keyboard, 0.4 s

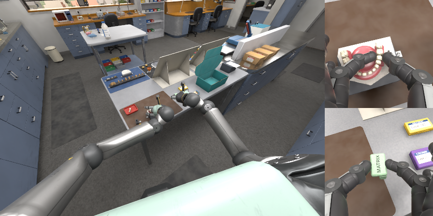R 107 525 582, -21 57 80, 96 -3 27, 18, tips 0 -20 145, 23 78 145, 0 16 146, -23 78 145. L -34 564 488, -23 66 72, 96 3 27, 7, tips 0 14 145, 23 -78 146, 0 -11 146, -23 -78 146. Base. Camera 1498, 0 75 66, 100 0 0

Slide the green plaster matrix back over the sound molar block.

R> x15 L> r15 w3 i1 q5 j1 z7 thumb 0 3 0 index 0 -9 -5 middle 0 -3 0 ring 0 -9 -5
